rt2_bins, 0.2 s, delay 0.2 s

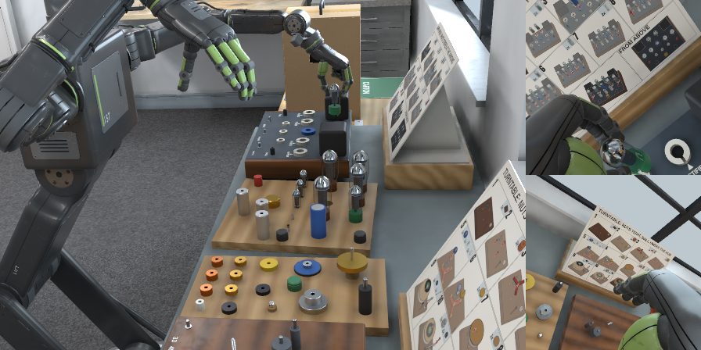R 422 -336 453, -1 0 -100, 97 -26 0, 96, tips 15 -12 123, 21 106 124, 4 106 125, -13 107 122, -28 104 102. L 570 460 182, 0 -1 -100, -99 11 0, 22, tips 15 -27 124, 24 -65 125, 5 -62 125, -10 -43 56, -22 -42 51. Base. Camera 650 -1253 735, -16 89 -42, 99 14 -7

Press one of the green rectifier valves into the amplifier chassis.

0 128 128 128 128 128 128 0 128 128 128 128 128 128 128 128 128 128 128 128 128 128 128 128 131 125 128 128 127 237 128 128 128 128 128 128 128 128 128 128 128 128 128 128 128 128 128 128
